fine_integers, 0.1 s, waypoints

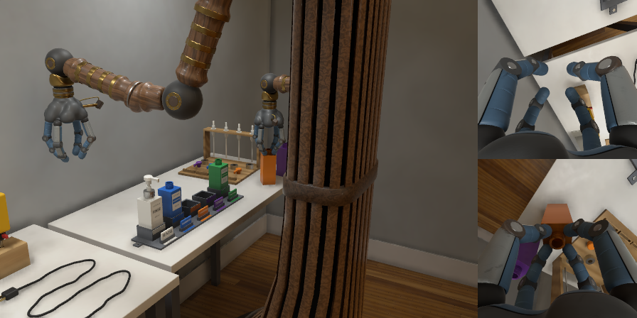R 310 -402 150, 0 0 -100, 100 -9 0, 34, tips 0 -27 179, 28 0 179, 0 27 179, -27 0 179. L 614 362 281, 0 0 -100, -91 -43 0, 50, tips 0 35 178, 34 0 179, 0 -35 179, -35 0 179. Base. Camera -549 1271 698, 49 -82 -30, -86 -52 0
30952,-40158,15043,-23217,-21160,14,3430,0,-2669,17875,2791,-10,17894,14,2721,17907,-2736,24,17905,61429,36250,28075,26491,-16824,48,4992,0,3499,17848,3448,4,17861,1,-3453,17869,-3461,5,17858,0,0,0

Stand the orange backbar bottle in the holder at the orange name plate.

30944,-40168,15094,-23312,-21058,15,2864,0,-2349,17873,2445,-10,17887,14,2374,17904,-2388,24,17899,61449,36293,28053,26542,-16723,31,5070,0,3495,17853,3458,4,17839,1,-3470,17843,-3470,5,17836,17,29,4
